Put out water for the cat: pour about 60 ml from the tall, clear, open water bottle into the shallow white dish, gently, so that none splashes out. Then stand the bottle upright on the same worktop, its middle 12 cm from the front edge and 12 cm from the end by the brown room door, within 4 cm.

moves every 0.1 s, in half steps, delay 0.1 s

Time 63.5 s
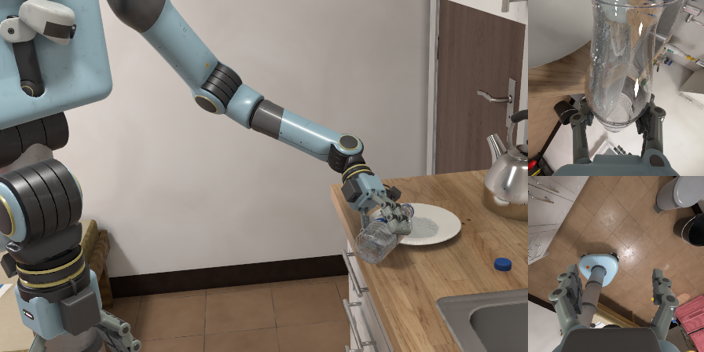C521 R443612384499600500435499424104e387580433 L550642517526549417554421471057e467579589

hold
L500498500
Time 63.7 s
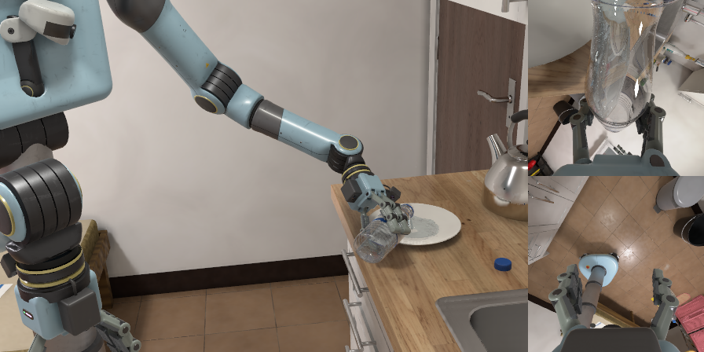C521 R443612384499600500435499424104e387580433 L550642517526549417554421471057e467579589

hold
hold
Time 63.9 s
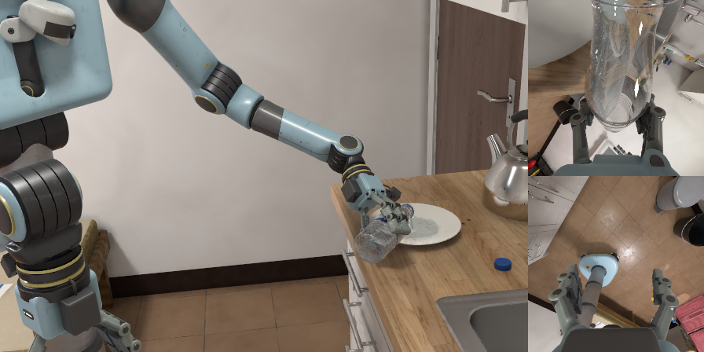C521 R443612384499600500435499424104e387580433 L550642517526549417554421471057e467579589

L500498500498500502500
hold
